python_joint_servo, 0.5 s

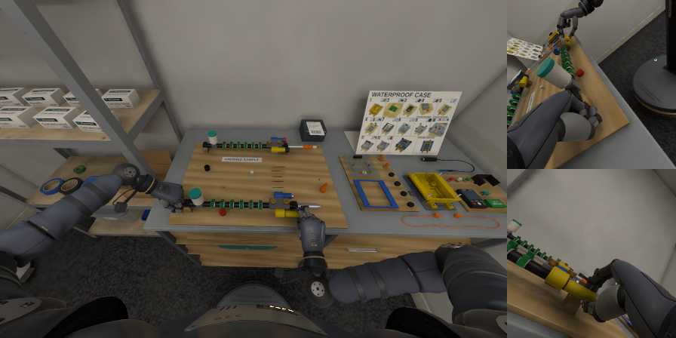R joints 37 45 -113 120 -68 -100 115, 394 -154 65, 82 2 -57, 57 -5 82, 17, tips 15 31 124, 24 62 126, 6 63 125, -10 43 56, -22 42 50. L joints 25 61 -41 92 100 -69 -79, 431 308 16, 0 0 -100, 0 100 0, 0, tips 35 -65 102, 20 -42 63, 6 -40 64, -10 -37 59, -22 -37 55. Torso joints 784. Base. Head 2 50. Camera 127 2 631, 64 2 -77, 3 -100 0
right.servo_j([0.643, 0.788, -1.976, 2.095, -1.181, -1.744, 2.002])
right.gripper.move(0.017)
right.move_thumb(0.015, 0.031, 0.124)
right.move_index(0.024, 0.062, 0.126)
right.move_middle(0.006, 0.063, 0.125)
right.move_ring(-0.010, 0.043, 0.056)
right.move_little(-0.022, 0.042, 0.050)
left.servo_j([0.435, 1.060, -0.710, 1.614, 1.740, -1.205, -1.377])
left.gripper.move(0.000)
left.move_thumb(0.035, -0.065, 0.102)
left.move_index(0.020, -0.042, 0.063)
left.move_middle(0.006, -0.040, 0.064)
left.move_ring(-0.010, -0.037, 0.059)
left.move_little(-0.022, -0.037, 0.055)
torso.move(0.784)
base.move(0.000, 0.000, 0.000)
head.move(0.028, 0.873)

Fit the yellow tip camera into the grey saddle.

right.servo_j([0.581, 0.767, -1.901, 2.082, -1.204, -1.724, 1.980])
right.gripper.move(0.002)
right.move_thumb(0.017, 0.048, 0.119)
right.move_index(0.022, 0.052, 0.123)
right.move_middle(0.006, 0.056, 0.122)
right.move_ring(-0.010, 0.044, 0.056)
left.servo_j([0.436, 1.061, -0.709, 1.615, 1.741, -1.206, -1.376])
left.move_thumb(0.035, -0.066, 0.102)
left.move_index(0.021, -0.042, 0.064)
left.move_little(-0.021, -0.038, 0.055)
torso.move(0.783)
head.move(0.030, 0.873)
